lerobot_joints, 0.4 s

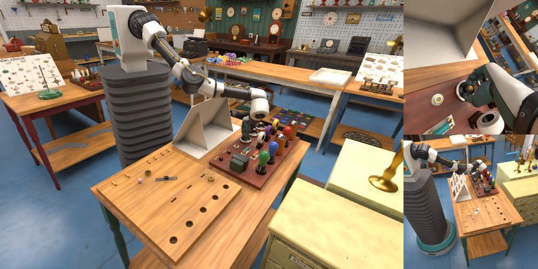R joints 17 50 51 85 -82 -95, 358 -548 39, 0 0 -100, 50 86 0, 22, tips 15 26 124, 24 62 125, 6 64 124, -10 43 56, -22 41 51. Torso joints 445. Base. Camera -332 -1210 597, 46 73 -51, 85 -53 1
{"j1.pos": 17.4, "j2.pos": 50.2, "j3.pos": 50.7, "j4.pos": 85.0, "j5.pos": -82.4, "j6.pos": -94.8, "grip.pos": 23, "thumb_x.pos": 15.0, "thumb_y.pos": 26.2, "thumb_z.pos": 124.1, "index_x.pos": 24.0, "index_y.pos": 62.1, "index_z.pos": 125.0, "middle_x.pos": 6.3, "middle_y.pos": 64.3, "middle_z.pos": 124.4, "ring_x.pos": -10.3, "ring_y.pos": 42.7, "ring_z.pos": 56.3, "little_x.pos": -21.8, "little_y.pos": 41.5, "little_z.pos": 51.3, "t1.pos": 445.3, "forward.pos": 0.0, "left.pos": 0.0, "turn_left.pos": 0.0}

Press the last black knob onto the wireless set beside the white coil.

{"j1.pos": 19.8, "j2.pos": 48.7, "j3.pos": 46.6, "j4.pos": 83.0, "j5.pos": -82.5, "j6.pos": -97.4, "grip.pos": 8, "thumb_x.pos": 15.5, "thumb_y.pos": 45.7, "thumb_z.pos": 118.1, "index_x.pos": 22.0, "index_y.pos": 54.2, "index_z.pos": 123.0, "middle_x.pos": 6.3, "middle_y.pos": 54.9, "middle_z.pos": 120.4, "ring_x.pos": -10.5, "ring_y.pos": 43.0, "ring_z.pos": 56.1, "little_x.pos": -21.4, "little_y.pos": 41.4, "little_z.pos": 51.3, "t1.pos": 445.1, "forward.pos": -0.1, "left.pos": 0.1, "turn_left.pos": 0.0}
